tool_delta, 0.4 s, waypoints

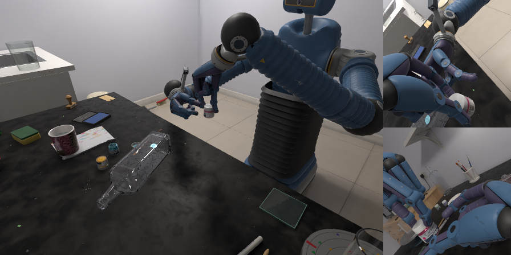R 28 295 621, 78 7 -63, -62 -9 -78, 39, tips 15 3 144, 15 79 142, 6 35 80, -9 31 70. L 52 269 592, 0 100 0, 69 0 -73, 19, tips 16 -17 145, 15 -63 142, 7 -37 67, -10 -36 58. Camera 459, -1 50 86, 100 1 0

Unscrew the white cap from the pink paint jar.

R498495539500498500499t500499500i500501500m500500501r500500500 L500500500500500500484t500482501i503518494m500500498r500500500
